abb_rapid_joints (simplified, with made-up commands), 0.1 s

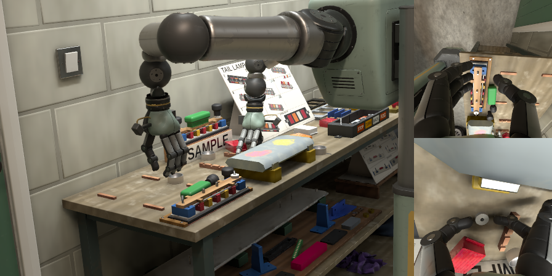R joints 88 40 -113 85 -60 8 32, 559 -235 4, -3 15 -99, -24 96 15, 34, tips 0 -27 129, 23 102 129, 0 25 131, -23 102 129. L joints 118 77 -119 122 -84 5 -47, 408 399 157, 1 -2 -100, 100 -1 1, 38, tips 0 29 145, 23 -27 147, 0 -27 147, -23 -26 146. Torso joints 788. Base. Camera -564 1457 585, 60 -76 -25, -80 -60 -6
T_ROB_R: MoveAbsJ [88.0,39.5,-113.4,84.7,-60.1,7.9,31.7], v10, fine, tool0;
T_ROB_R: g_MoveTo 34.3;
T_ROB_R: Set_thumb [0.0,-26.8,128.7];
T_ROB_R: Set_index [23.0,102.5,129.3];
T_ROB_R: Set_middle [0.0,25.1,130.7];
T_ROB_R: Set_ring [-23.0,102.4,129.2];
T_ROB_L: MoveAbsJ [117.9,76.8,-119.0,121.6,-84.1,4.6,-47.3], v10, fine, tool0;
T_ROB_L: g_MoveTo 37.8;
T_ROB_L: Set_thumb [0.0,28.8,145.0];
T_ROB_L: Set_index [23.0,-27.1,147.0];
T_ROB_L: Set_middle [0.0,-26.7,147.1];
T_ROB_L: Set_ring [-23.0,-26.4,146.2];
Set_torso [788.4];
Set_base [0.0,0.0,0.0];

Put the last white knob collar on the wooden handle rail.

T_ROB_R: MoveAbsJ [87.9,39.6,-113.4,84.5,-60.0,7.9,31.6], v10, fine, tool0;
T_ROB_R: g_MoveTo 30.7;
T_ROB_R: Set_thumb [0.0,-23.8,128.7];
T_ROB_R: Set_index [23.0,101.8,129.5];
T_ROB_R: Set_middle [0.0,22.2,130.7];
T_ROB_R: Set_ring [-23.0,102.8,128.8];
T_ROB_L: g_MoveTo 37.6;
T_ROB_L: Set_thumb [0.0,28.7,145.0];
T_ROB_L: Set_index [23.0,-27.9,146.9];
T_ROB_L: Set_middle [0.0,-26.5,147.1];
T_ROB_L: Set_ring [-23.0,-26.5,146.1];
Set_base [0.0,0.1,0.0];
